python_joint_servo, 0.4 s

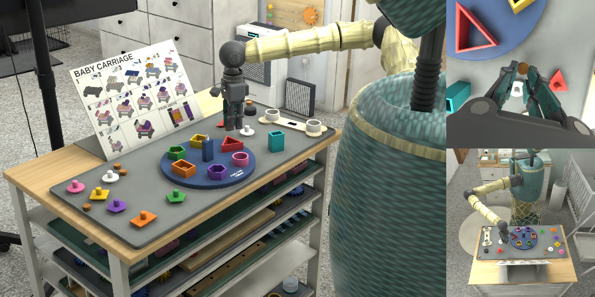R joints 112 76 63 107 95 82 -15, 657 -491 64, 1 1 -100, 70 -72 0, 21. Torso joints 545. Base. Camera -17 1060 871, 37 -80 -47, -91 -41 -2
arm.servo_j([1.960, 1.331, 1.094, 1.866, 1.653, 1.428, -0.262])
arm.gripper.move(0.021)
torso.move(0.545)
base.move(0.000, 0.000, 0.000)

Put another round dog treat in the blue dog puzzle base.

arm.servo_j([2.016, 1.325, 1.102, 2.015, 1.671, 1.470, -0.108])
arm.gripper.move(0.018)
